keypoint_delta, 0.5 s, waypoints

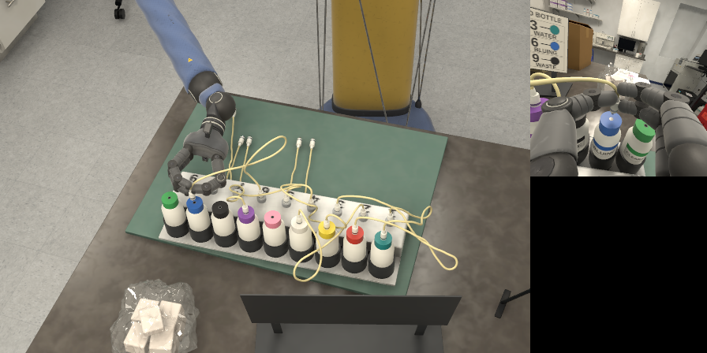R -291 1347 1090, -26 10 -96, -96 -16 24, 0, tips 0 -13 157, 15 6 160, -15 10 160. Base. Camera 1548, -6 77 64, 100 8 0

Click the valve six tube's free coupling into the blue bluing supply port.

R502502502500511502500510502t500512493i500492494m500487494 B500500500
